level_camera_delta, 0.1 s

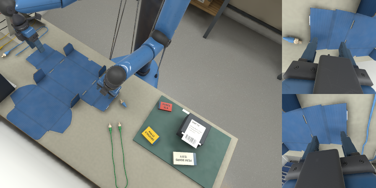R -423 858 646, 23 96 -15, -81 28 52, 60. L -62 858 417, -23 96 16, -81 -28 52, 60. Base. Camera 1754, 12 89 43, 99 -13 0

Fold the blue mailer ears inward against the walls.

R516503485505500510511 L492494496492529496506
